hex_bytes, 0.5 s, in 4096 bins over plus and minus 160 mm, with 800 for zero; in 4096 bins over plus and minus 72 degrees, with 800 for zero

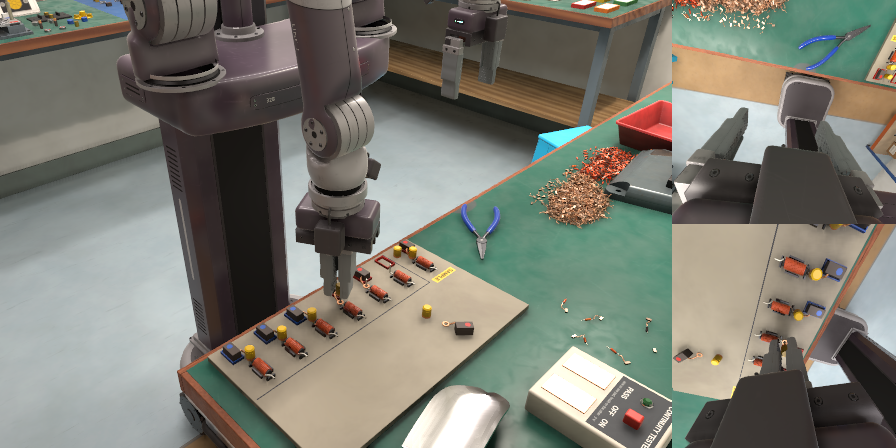R 1 476 596, 0 100 0, -96 0 29, 11. L 222 324 944, -1 100 0, -72 0 -69, 94. Base. Camera 526, 0 54 84, 100 1 0

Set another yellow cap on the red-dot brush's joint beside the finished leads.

8027F8850800800800ED7800800800800800800000800800800
